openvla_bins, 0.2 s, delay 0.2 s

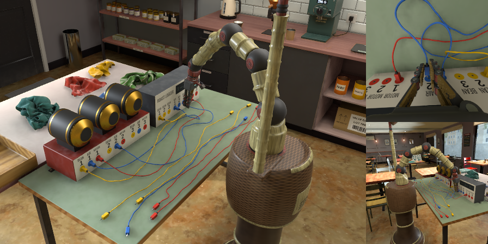R 29 -115 2246, -15 79 59, -59 40 -70, 13. Base. Camera 1135, 1 -86 -51

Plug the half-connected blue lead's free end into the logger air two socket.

128 129 128 128 128 128 1 128 128 128
